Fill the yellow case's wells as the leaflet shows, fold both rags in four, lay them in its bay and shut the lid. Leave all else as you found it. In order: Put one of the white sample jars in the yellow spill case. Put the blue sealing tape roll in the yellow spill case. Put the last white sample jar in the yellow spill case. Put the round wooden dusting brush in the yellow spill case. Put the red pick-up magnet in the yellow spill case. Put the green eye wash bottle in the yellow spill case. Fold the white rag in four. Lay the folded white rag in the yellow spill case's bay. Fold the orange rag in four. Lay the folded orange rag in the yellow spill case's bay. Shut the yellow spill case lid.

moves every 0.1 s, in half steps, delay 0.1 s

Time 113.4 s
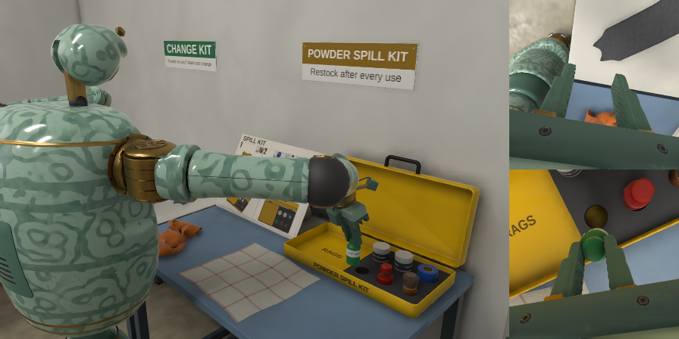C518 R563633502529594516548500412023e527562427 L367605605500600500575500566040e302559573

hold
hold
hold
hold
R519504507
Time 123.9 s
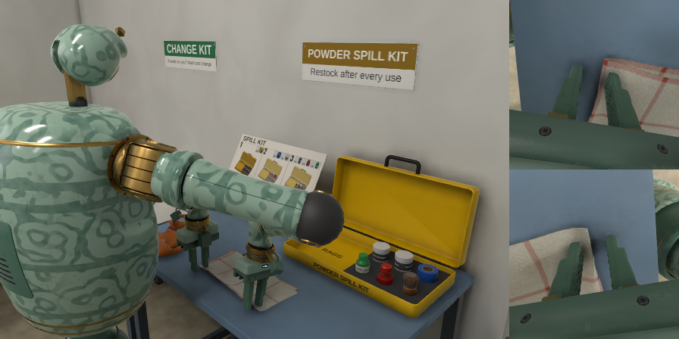C518 R495659473486598489424483437026e523575416 L457659517499600500577501564026e403600566

R500454503500500500518 L497452503
R499444518500496500500 L492438514
R498446531500488500500 L481434529
R498464534503466500500e512488534 L468442552
R500484533507442498500e511490538 L455450571499498501500e444466557
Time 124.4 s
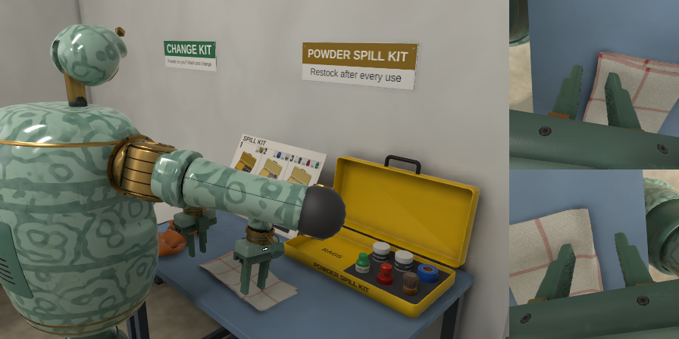C518 R495647477487599489429483431044e525571419 L454645522500600500577500564026e401589575

R500494541510430498500e511496546 L444452582e428468559
R499494551508428500500 L440452589501498501500e420462559
R500494558508428500500 L442454591501498501500e415462552
R500494561508428500500 L440452592e409460544
R499494559510430498500 L440452589500498503500e408462537
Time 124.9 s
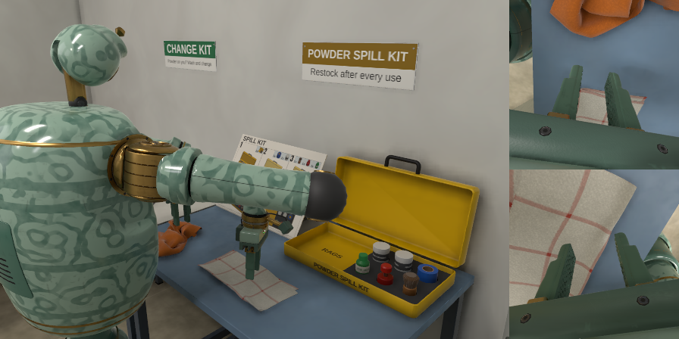C518 R495645491495599491488491401044e527569435 L440632545500600500576500565026e378579590

R499492559510428498500 L442452591500496503500
R497492558510428498500 L443454589
R499494557510432498500 L444454585
R500494547508444500500 L455464568500498500500
R500494533506460500500 L470476546
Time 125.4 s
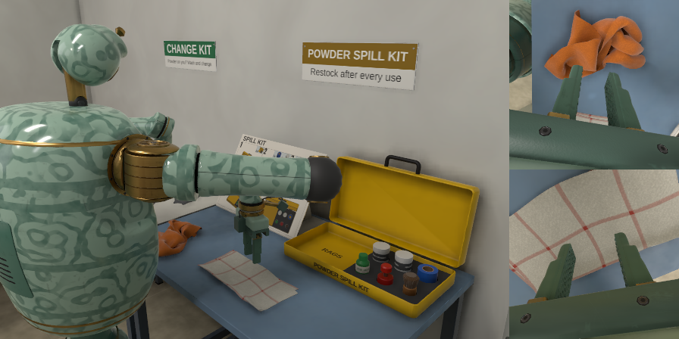C518 R495643507500600498552498415044e528567448 L424619569500600499574500567026e355570594

R498498517503478500500 L484486523
hold
L499500501
R501498499
R500502500500500500504
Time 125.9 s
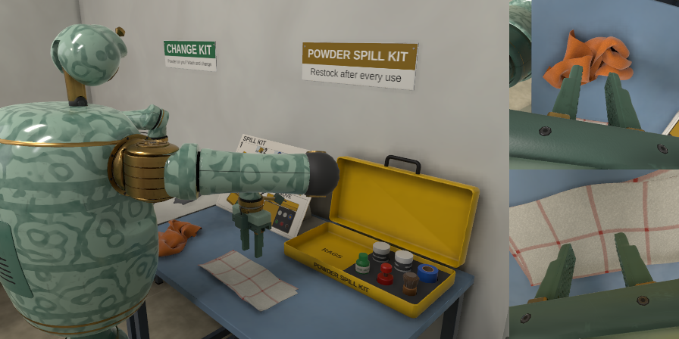C518 R494643510500600500564500423044e527566450 L421617574500600499574500567026e352569594

R500526503
R502550504500502500500
R500562503
R500562503503500500500
R501550501
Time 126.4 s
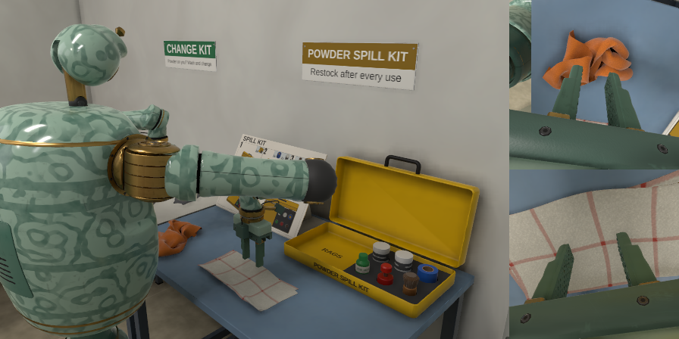C518 R495654511500600499564500423048e526574452 L421617574500600500574500567026e352569595

R500536500
R499528499
R500526500
hold
R501516499500500500490
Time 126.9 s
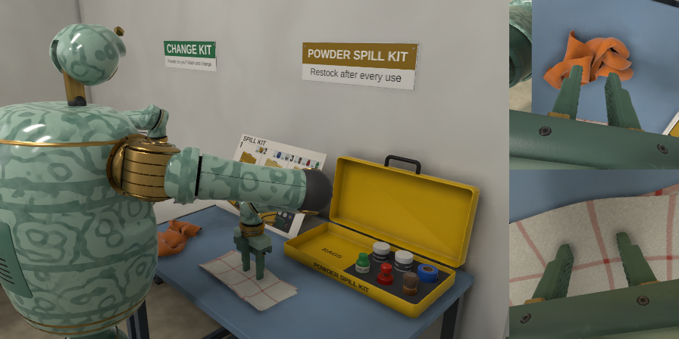C518 R495661511501600501564500423048e525577453 L421617574500600500574500567026e352569594

R501510499499500501490
R501508499499500501490
R501506499500500500490
R500506497500500500490
R499506499500500500490
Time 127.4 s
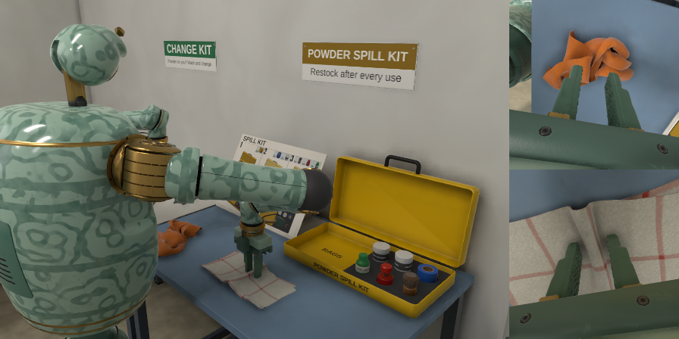C518 R495661512500600500564500423020e525577453 L421617574500600500574500567026e352569595

R500504500500500500490
R500504497500500500490
R500506497500500500494
R500506497500500500495
R501506499500500500495
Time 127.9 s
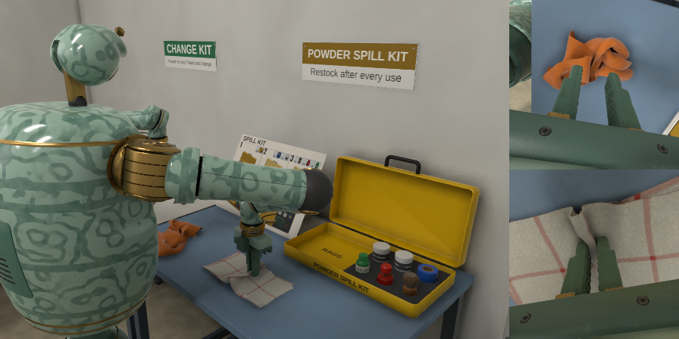C518 R495661512500600501563500423009e525577453 L421617574500600500574500567026e352569594

R501506499500500500495
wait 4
R500478500
R500454500
R500446500
R499454499499500501500
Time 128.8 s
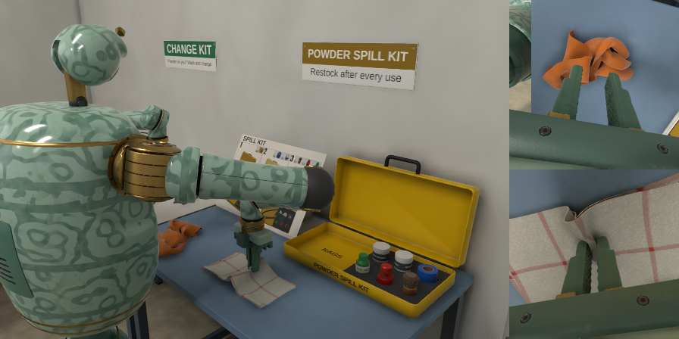C518 R495654512500600501563501423008e526573451 L421617574500600499574500567026e352569595

R499472499
hold
hold
hold
R500472500
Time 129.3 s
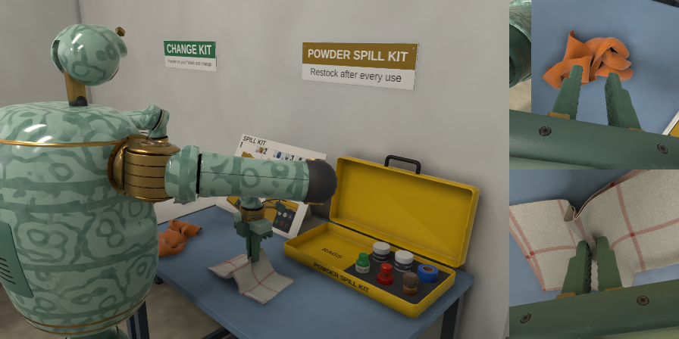C518 R495650512500600500563501423008e527571451 L421617574500600499574500567026e352569595

R500442500
R500416500
R500402500500502500500
R506406497500514500500
R511422494503530500500
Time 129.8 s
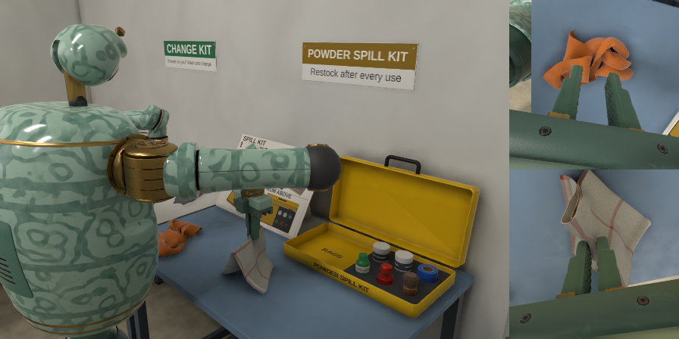C518 R496628512500600502560501420008e528560447 L421617574500600499574500567026e352569594

R515448492508554500500
R521472489513576498500e502496460
R528484488514584497500
R531488488514586497500
R529494486516586498500
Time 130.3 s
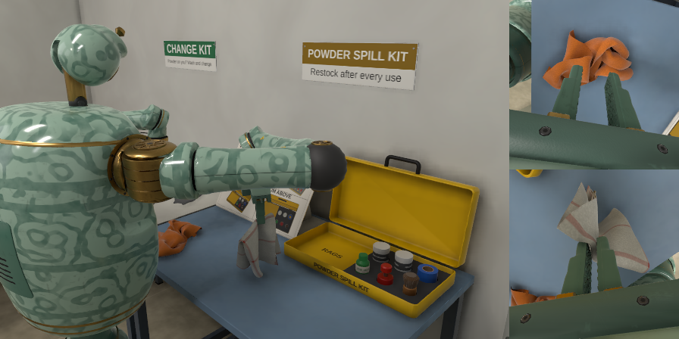C518 R502619509506599512496512401008e528559437 L421617574500600499574500567026e352569594

R531496488516586498500
R532498489514584497500
R534498493514580497500
R548498499511566497500
R565500507507548498500e500498492
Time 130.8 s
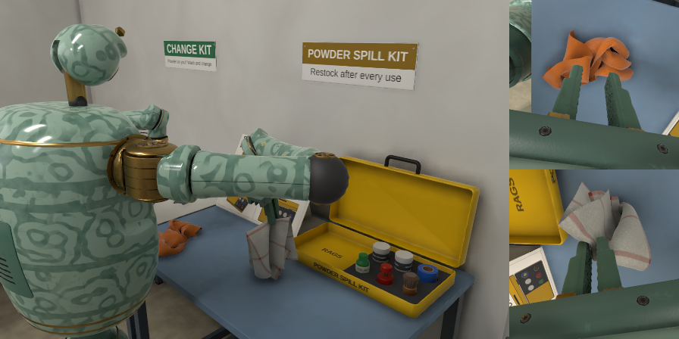C518 R513618507519597515429525434008e528562430 L421617574500600499574500567026e352569594

R580506523504526498500e501498501
R589510540503508497500e502502518
R585518550505500494500
R578526552507498490500
R569538549508498488500
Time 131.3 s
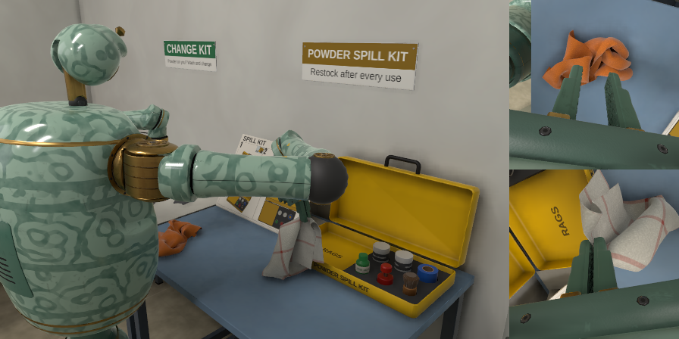C518 R536623517524596517423530444002e528564436 L421617574500600500574500567026e352569594

R559546545510498487500
R555552541510498487500
R551554540508498488500
R549554538507500490500
R548554537507500490500
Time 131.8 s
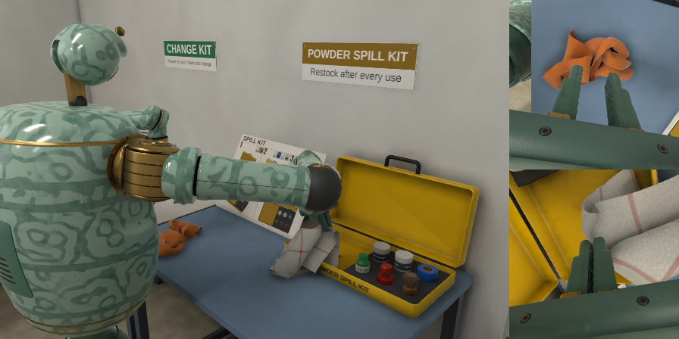C518 R552637529533591523426541446002e527573445 L421617574500600500574500567026e352569594

R546552535508498491500
R543550536508498491500e490528534
R542544534505498491500
R539536531504498493500
R538532530
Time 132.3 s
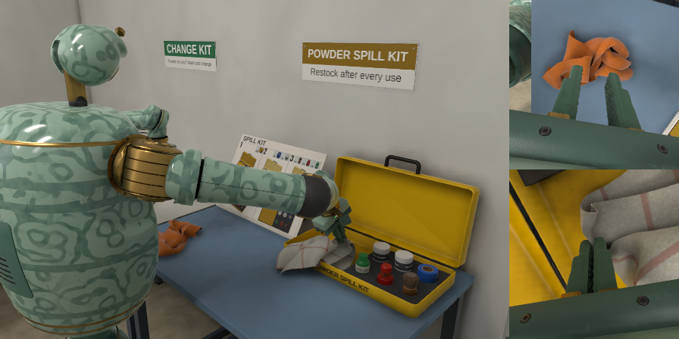C518 R564650538539588528429548448002e524581456 L421617574500600500574500567026e352569595

R535532527503498497510
R522532518503498497500
R509530508503500497511
R502518504
R499506501
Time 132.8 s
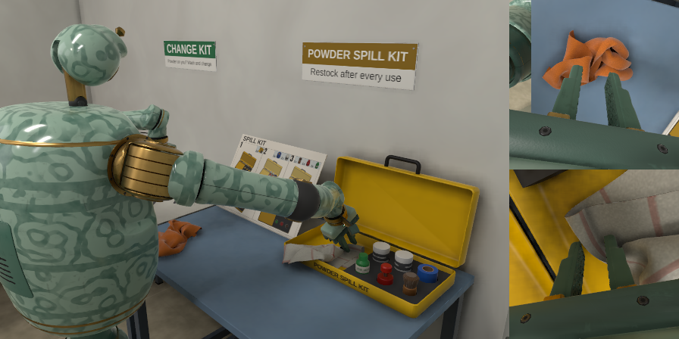C518 R570657542541586530430550449023e520586463 L421617574500600500574500567026e352569594

R499504501
R497498500
R493482496
R488464492
R485446486
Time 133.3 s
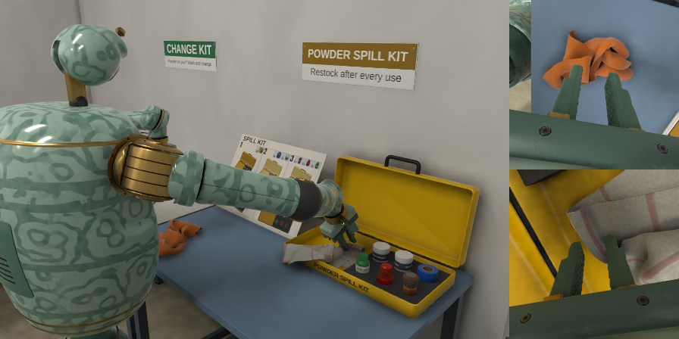C518 R569653541541586530430550449023e522583460 L421617574500600499574501567026e352569595

R481440485
R484446488
R487458490
R493478493
R497492497
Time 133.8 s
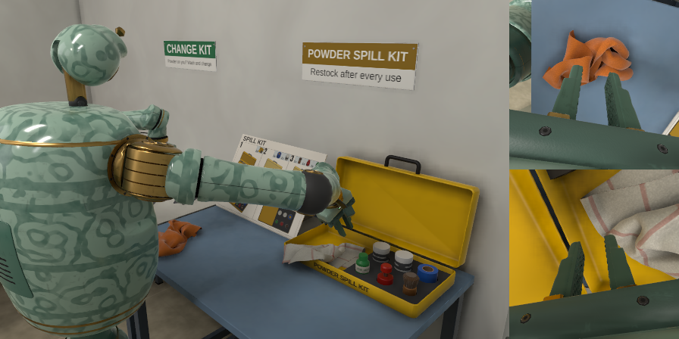C518 R565641538541586530430551449023e525577453 L421617574500600499574500567026e352569594

hold
hold
R478500488495500506503
R455500474490502513500
R434502462486504520500e507480484
R417504451481504526500
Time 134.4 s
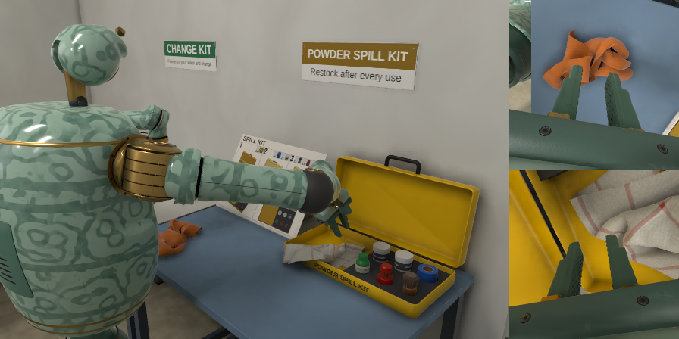C518 R558641535535590525427543448026e526575451 L421617574500600499574500567026e352569595

R408502449480504530500
R407502448480504530500
R407502448480504530500
R411502449481504529500
R427500458484504523500
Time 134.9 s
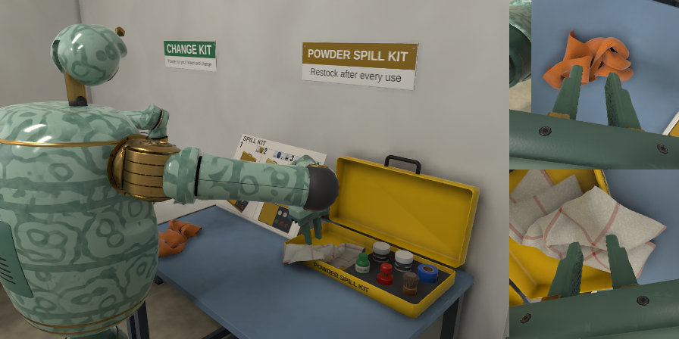C518 R534642521510599507417513445026e527572446 L421617574500600499574500567026e352569594

R448500470486504517500
R473500485
hold
R497500497499500501500
hold
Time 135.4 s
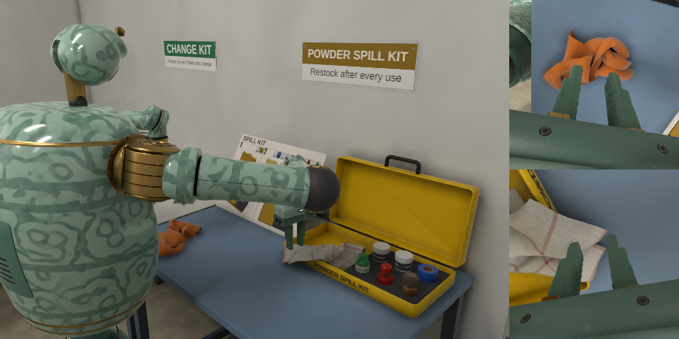C518 R524642516501600500415500447026e527572445 L421617574500600499574500567026e352569594

hold
R500498500
R500500500500486500523
R499502501501462501500
R499506504501440501500
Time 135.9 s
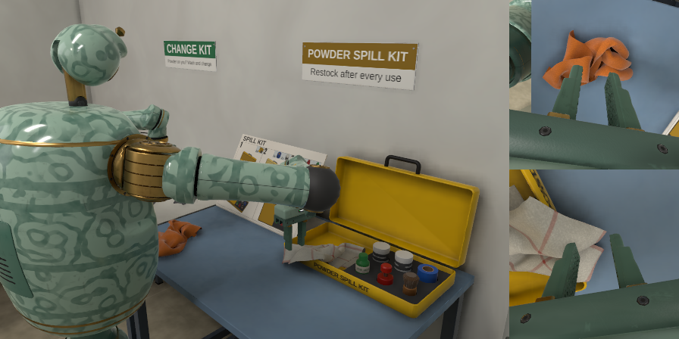C518 R524642516500600500424500435049e527572445 L421617574500600499574500567026e352569594

R499510504500424500500
R499510504500418500500
R497508506500416500500
R496510504500416500500
R499512504501416501500e500488508
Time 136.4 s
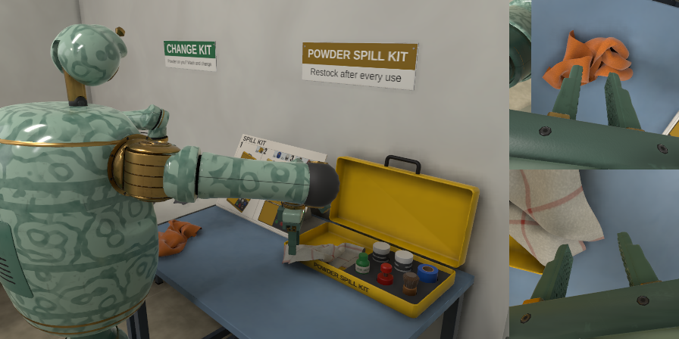C518 R524645517500600499491499400049e527570448 L421617574500600500574500567026e352569594

R500510503501416501500
R499510501500416500500
R499518501500434500500
R499530501500464500500
R497540500500488500500
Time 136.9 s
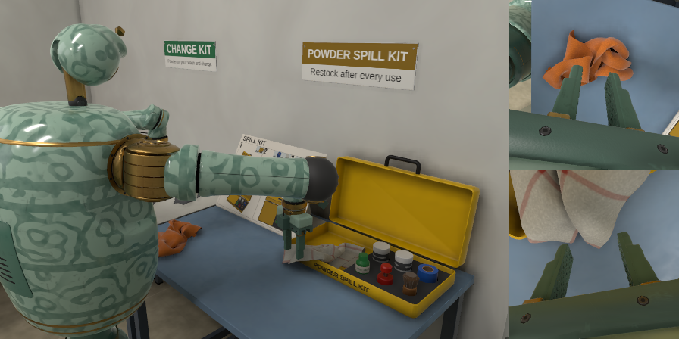C518 R524651518500600499553500415049e527570451 L421617574500600499574500567026e352569594

R500542500
R500532500501500499480
R500514500
R501502501500500500490
R499498499500500500490
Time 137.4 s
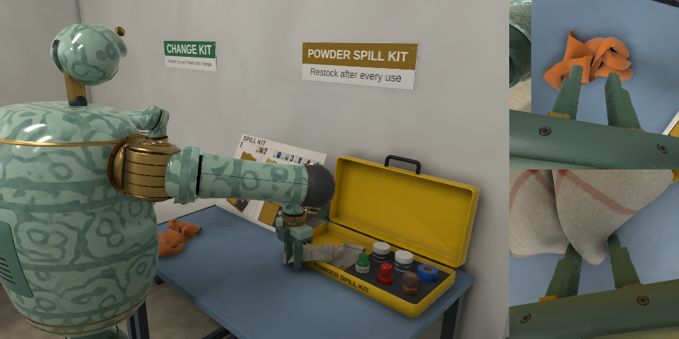C518 R524657518500600500554500416032e526574452 L421617574500600500574500567026e352569594

R499498499500500500490
R501498499500500500490
R500498500500500500490
R499498499500500500495
R499500499500500500495
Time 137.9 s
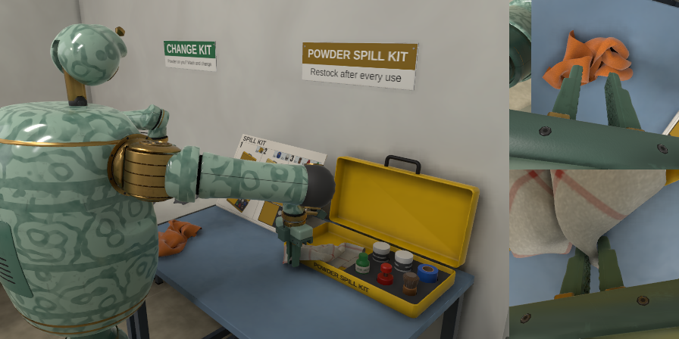C518 R523657518500600500554500416007e526573452 L421617574500600499574500567026e352569594

hold
hold
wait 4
R478498485 L522506480499502499500
R454500470 L545514458497504497500
R441502461 L566522439494506495500
